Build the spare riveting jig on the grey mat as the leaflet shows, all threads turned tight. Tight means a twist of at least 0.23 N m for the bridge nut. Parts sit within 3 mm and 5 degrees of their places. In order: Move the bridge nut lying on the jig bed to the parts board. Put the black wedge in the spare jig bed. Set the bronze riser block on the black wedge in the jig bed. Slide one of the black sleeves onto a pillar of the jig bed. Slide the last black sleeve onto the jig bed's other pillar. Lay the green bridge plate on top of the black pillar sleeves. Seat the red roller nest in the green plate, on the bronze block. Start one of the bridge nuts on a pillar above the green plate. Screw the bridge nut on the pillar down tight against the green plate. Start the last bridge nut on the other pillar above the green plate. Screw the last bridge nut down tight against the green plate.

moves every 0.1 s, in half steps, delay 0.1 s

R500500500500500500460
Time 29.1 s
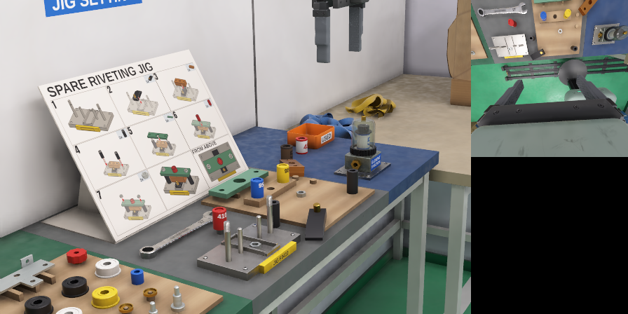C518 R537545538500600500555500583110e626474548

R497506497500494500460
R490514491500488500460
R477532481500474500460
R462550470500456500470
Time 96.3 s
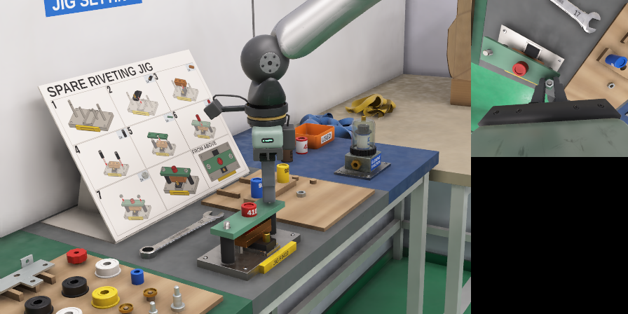C518 R505601520500600500513500599016e584500535

R500502500500610500500
R500502500500610500500
R500502500500610500500
R500502500500608500500
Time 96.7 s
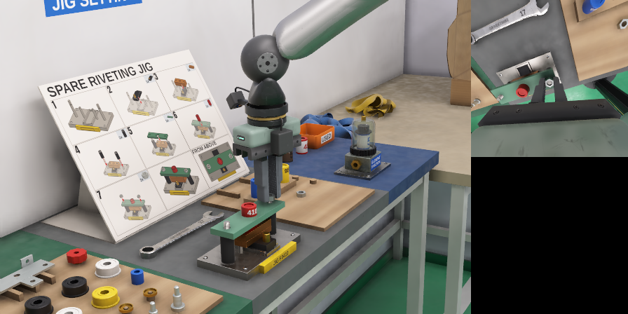C518 R505601521500600500583500556016e586501529

R500502500500608500500
R500502500500610500500e508512460
R499502498500610500500
R499502498502602499500
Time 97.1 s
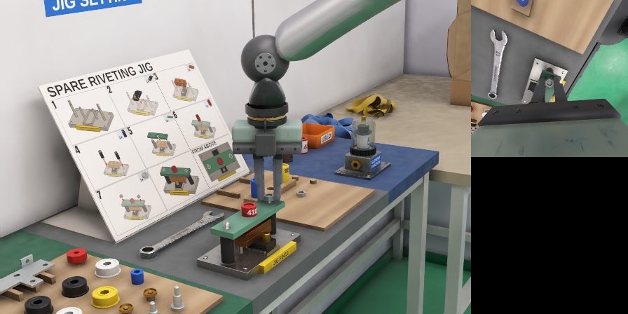C518 R506601521500600500597500477016e587503522

R499502498500564500500
hold
hold
hold
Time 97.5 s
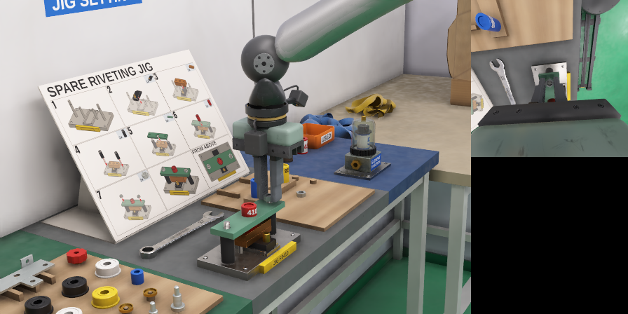C518 R506601521500600500581500441016e588505517

R499500498500500500510
R499500498500500500509
hold
R501500502
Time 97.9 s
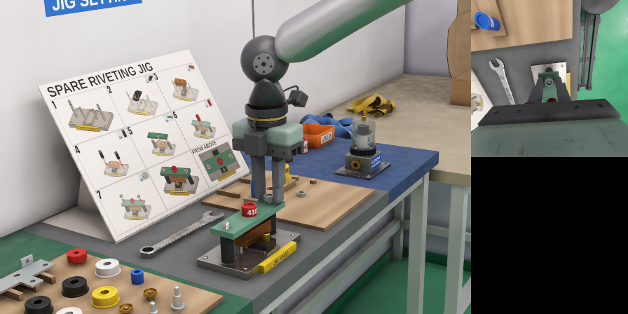C518 R505601520500600500581500441025e588505517

R501500502500474500500
R500500500500432500500
R498500501500404500500
R498500501500396500500
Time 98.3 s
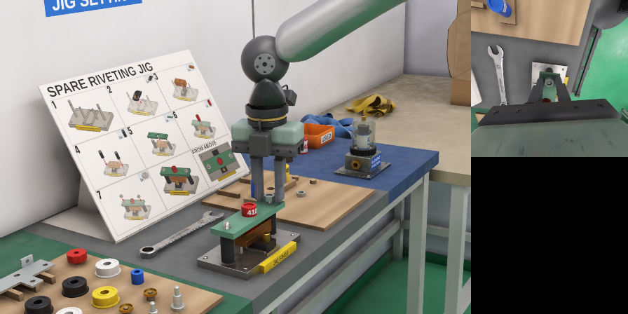C518 R505601520500600500598500481025e587503521

R500500500500394500500
R502500499500394500500
R500500500500396500500
R500500500500396500500
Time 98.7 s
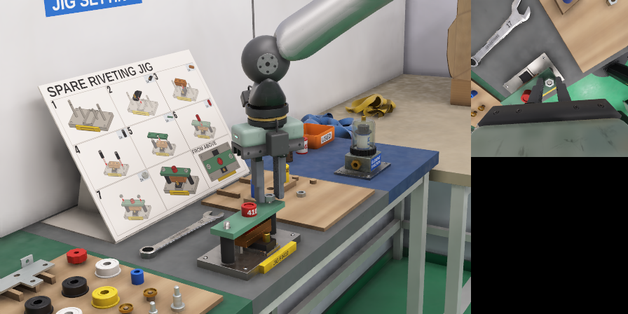C518 R506601520500600500587500550025e586502526

R500500500500394500500
R500500500500394500500
R500500500500396500500
R500500500499396498500
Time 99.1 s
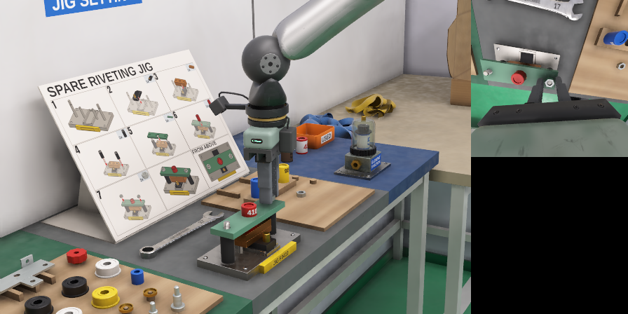C518 R505601520499600500524500597025e585500533

R500500500501394497500
R500500500500394500500
R500498500500394500500e496498523
R501498502500396500500
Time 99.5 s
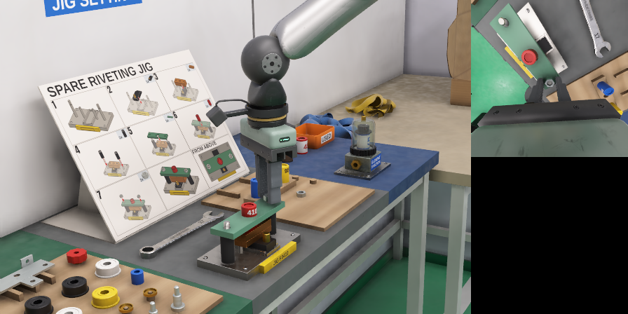C518 R505601521500600500439500579025e583500541

R500502500500396500500
R500502500500394500500
R500500500500394500500
R500498500500396500500
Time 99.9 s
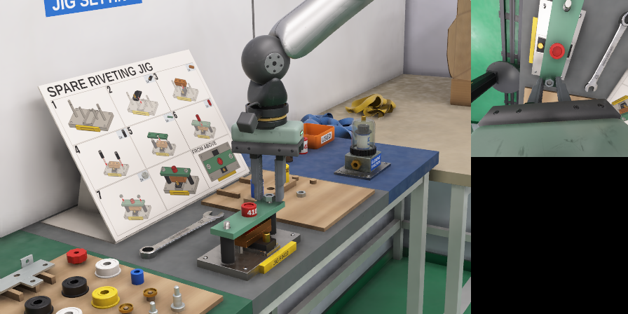C518 R505601520500600500401500510025e582501547

R501500502500396500500
R500502500500396500500
R500500500502394499500
R500500500502394499500
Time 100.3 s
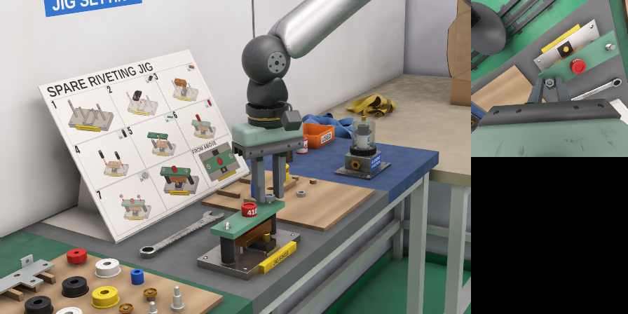C518 R506601521500600500417500444025e580502553

R500500500499396498500
R500500500499396498500
R500500500500418500500
R500500500500460500500
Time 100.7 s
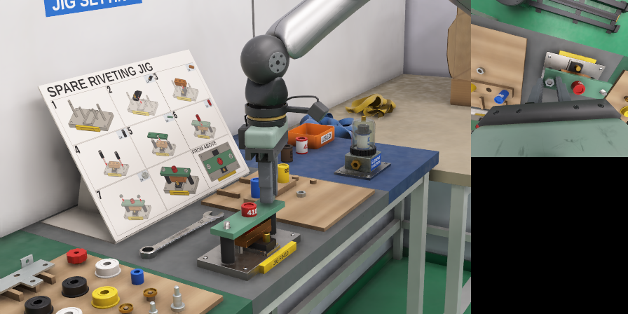C518 R505601521500600501481501402025e578505559

hold
hold
R502500499500502500475
hold
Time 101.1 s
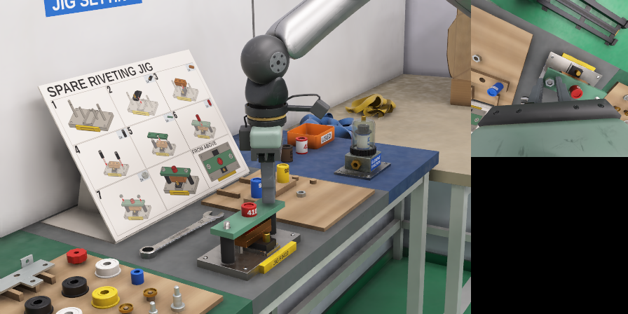C518 R505601521500600501490501400023e578506560

R500500500500500500500
hold
R500500500500524500500
R500500500500570500500
R500500500500600500500
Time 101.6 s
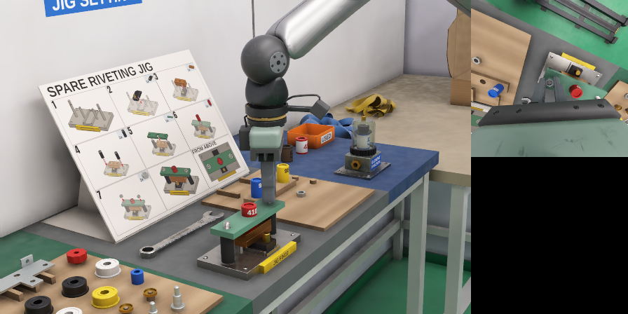C518 R505601520500600500483500401016e578505560

R500500500501608502500e511484463
R500500500501610502500
R500500500500610500500
R500500500500610500500
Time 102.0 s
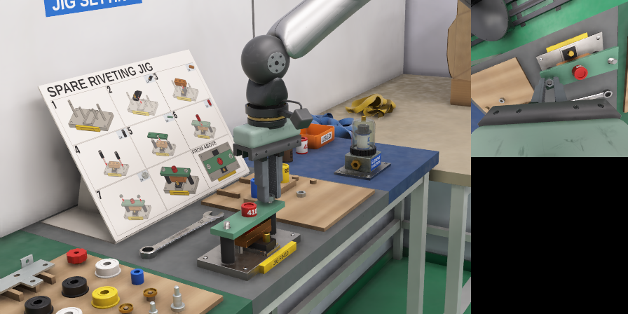C518 R505601520500600500418500443016e580502553

R500500500501610502500
R500500500501610502500
R500500500500608500500
R500500500500608500500
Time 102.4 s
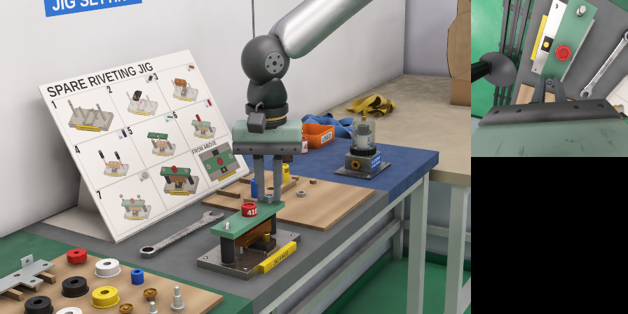C518 R505601520500600500403500523016e582501546

R500500500501610502500
R500500500501610502500
R500500500500610500500
R500500500500610500500
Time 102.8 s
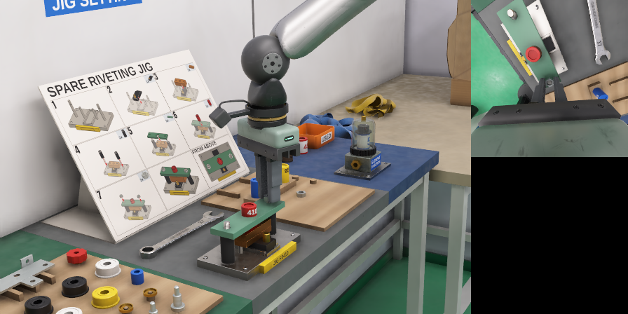C518 R506601520500600500452500588016e583500540

R498500501501608502500e508502462
R500500500500610500500
R500500500500610500500
R498500501501608502500
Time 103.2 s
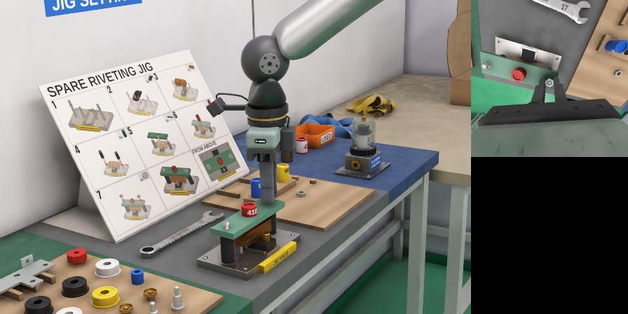C518 R506601520500600500534500594016e585501533

R500500500501610502500
R500500500500610500500
R500500500500610500500
R500500500500610500500
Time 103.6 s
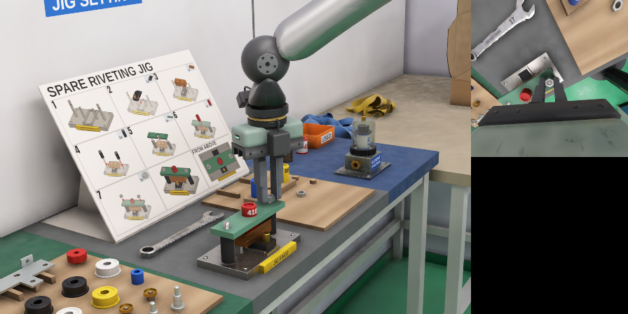C518 R505601520500600500592500538016e586502526

R500500500500608500500
R500500500501608502500
R500500500500610500500
R500500500500584500500e505514470
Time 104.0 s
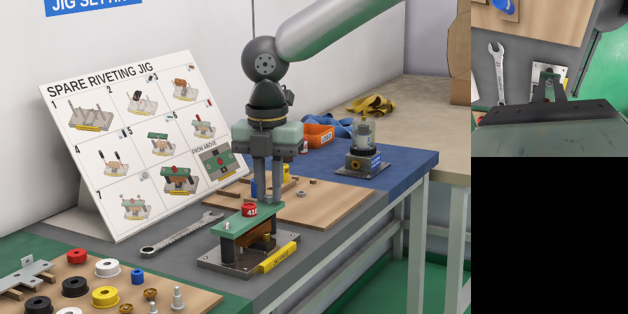C518 R505601520500600500590500457016e587503520

R500500500500540500500
hold
hold
R500500500500500500510
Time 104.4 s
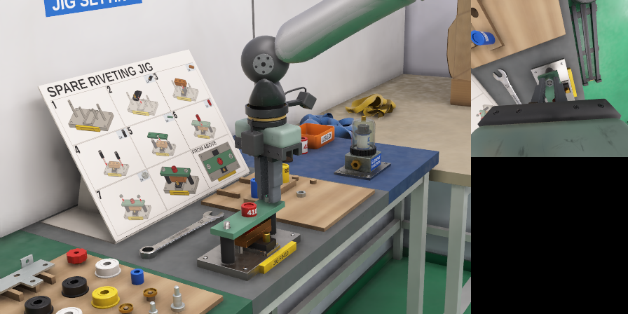C518 R505601521500600500567500426016e588505516

R500500500500500500509
hold
hold
R500500500500492500500
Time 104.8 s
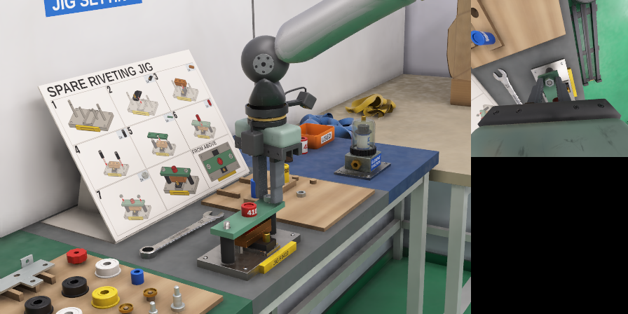C518 R505601521500600500567500426025e588505516

R500500500500454500500
R500500500500414500500
R501498502500398500500
R500498500500396500500
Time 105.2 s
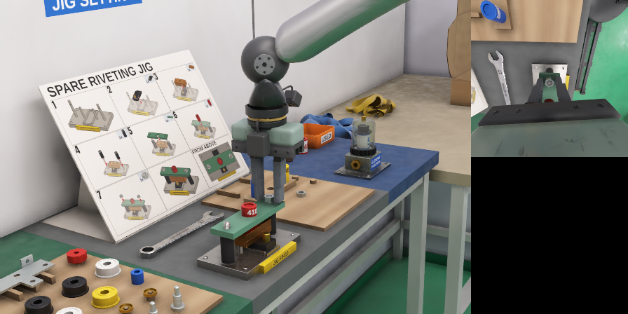C518 R505601520500600500592500462025e587504519

R500500500500396500500
R500500500500394500500
R500500500500394500500
R500500500500394500500
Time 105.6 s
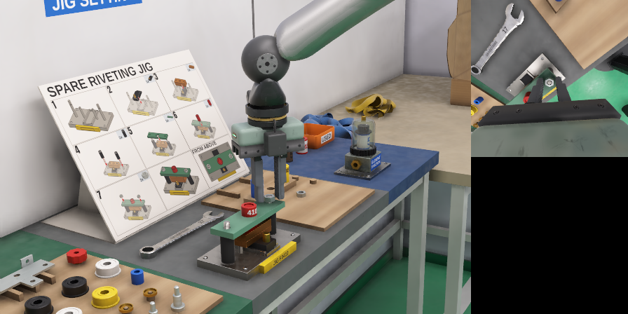C518 R506601520500600500592500540025e586502526

R500500500500396500500
R500500500500396500500
R498500501500394500500
R499500503500394500500
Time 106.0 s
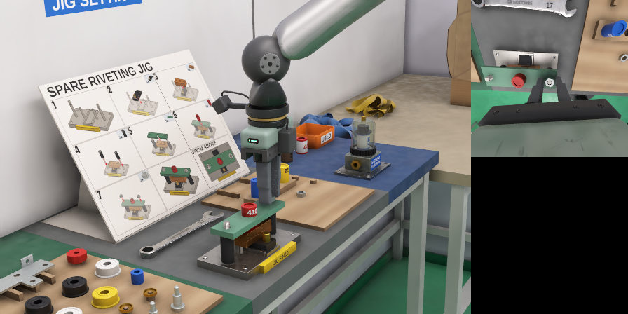C518 R505601520500600500525500597025e585501534

R501500502500396500500e494498522
R500500500502396499500
R499500498502394499500
R500502500500394500500
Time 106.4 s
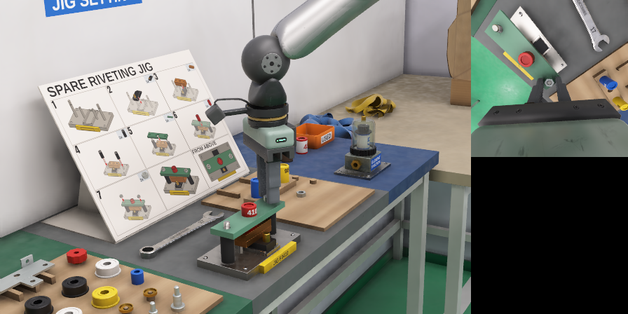C518 R505601520500600501457499590025e584500538

R501500502500394500500
R500500500500394500500
R500500500499396498500
R500500500499396498500
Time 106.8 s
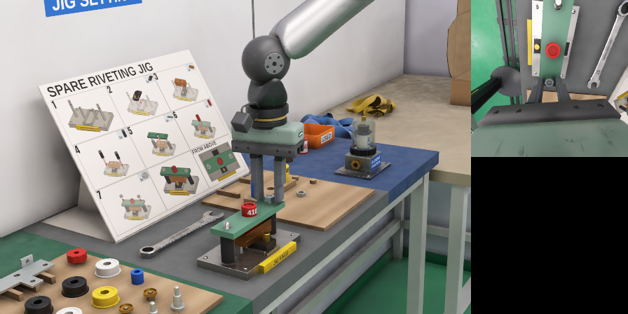C518 R505601521500600500402500521025e582501547

R500500500500394500500
R500500500500394500500
R502500499500396500500
R500500500500396500500
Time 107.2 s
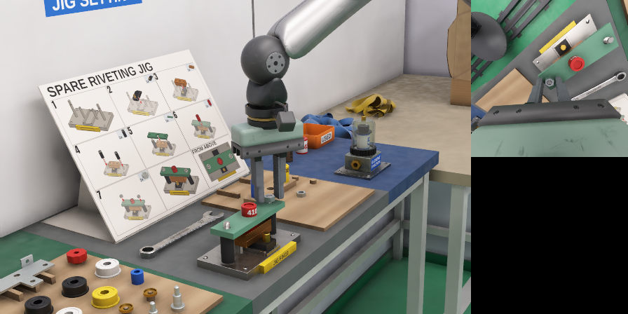C518 R505601521500600500412500453025e580502552

R500500500500394500500
R500502500500402500500
R500502500500440500500
R500500500500480500500
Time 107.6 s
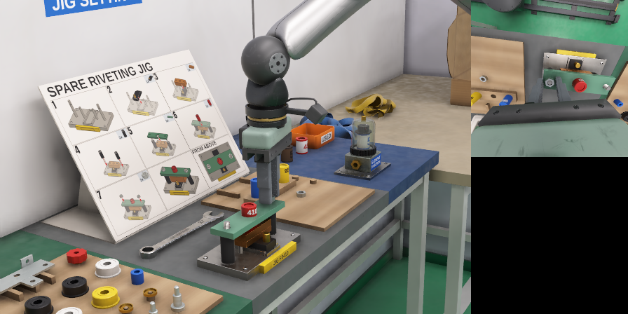C518 R506601521500600500466500406025e579504558

hold
R500500500500500500475
hold
hold
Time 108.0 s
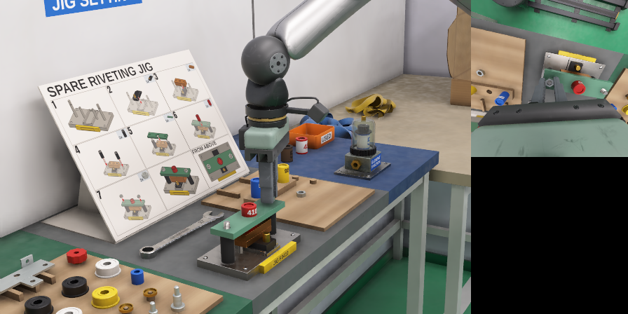C518 R505601520500600500470500404016e578505559

hold
R500500500500508500500
R500500500500546500500
R500500500500588500500
R500500500500606500500
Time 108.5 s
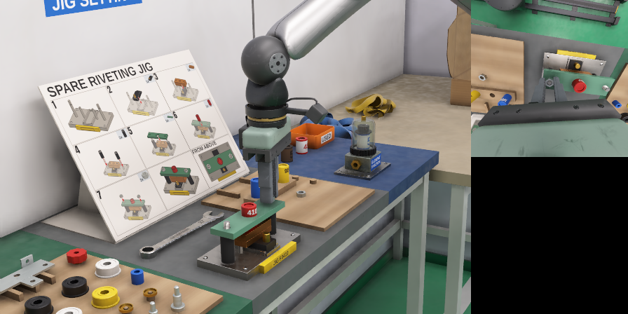C518 R505601520500600500448500415016e579504556

R500500500500610500500e511488463
R500500500500610500500
R500500500500610500500
R500500500500610500500
